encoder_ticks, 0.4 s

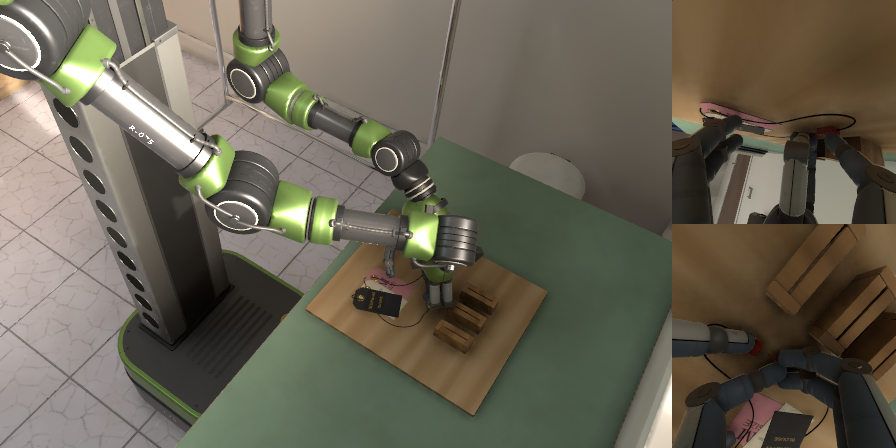R joints -28 34 52 30 -95 71, 572 82 829, 13 -8 -99, 72 -68 15, 0, tips 0 -6 128, 12 4 131, -12 -1 129. L joints -1 -11 102 17 -37 -136, 524 105 852, 34 -67 -66, 85 51 -8, 90, tips 0 54 146, 12 -53 147, -12 -53 147. Torso joints 671. Base. Camera 786 -572 1865, -35 52 -78, 82 58 1
1731,2435,2637,2392,972,2852,0,0,-6,128,12,4,131,-12,-1,129,2039,1920,3212,2236,1630,498,90,0,54,146,12,-53,147,-12,-53,147,671,0,0,2048

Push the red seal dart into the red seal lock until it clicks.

1730,2440,2629,2389,973,2858,0,0,9,117,12,-11,121,-12,-10,122,2040,1925,3201,2240,1618,499,89,0,52,147,12,-53,147,-12,-52,147,671,0,0,2048
